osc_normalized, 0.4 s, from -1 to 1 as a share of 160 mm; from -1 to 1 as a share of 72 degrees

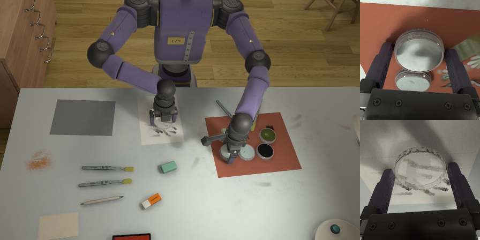R 370 -80 15, 0 0 -100, -14 99 0, 68. L 500 138 15, 0 0 -100, -100 0 0, 68. Camera 983 -156 958, -54 12 -83, 8 99 9

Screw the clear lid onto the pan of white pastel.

[-0.004, 0.000, 0.000, 0.000, 0.000, 0.000, -0.62, 0.005, -0.001, -0.002, 0.000, 0.000, 0.000, -0.62]
